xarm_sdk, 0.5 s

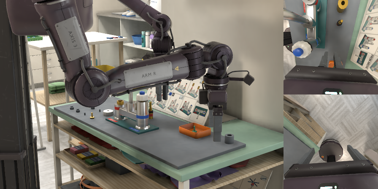R 477 -36 178, 0 0 -100, 0 -100 0, 110. L 331 484 130, 0 0 -100, 77 63 0, 19. Base. Camera 335 -1282 608, -5 97 -25, 100 4 -2
right.set_servo_cartesian([476.8, -36.4, 177.7, 179.9, 0.1, 0.0])
right.set_gripper_position(850)
left.set_servo_cartesian([330.6, 484.0, 129.9, 179.9, -0.1, 129.3])
left.set_gripper_position(143)
base.move(0.0, 0.0, 0.0)

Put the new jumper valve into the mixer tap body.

right.set_servo_cartesian([476.8, -36.4, 177.8, 179.9, 0.1, 0.0])
left.set_servo_cartesian([232.9, 560.1, 141.6, 180.1, 0.0, 129.3])
base.move(0.1, -0.1, 0.0)
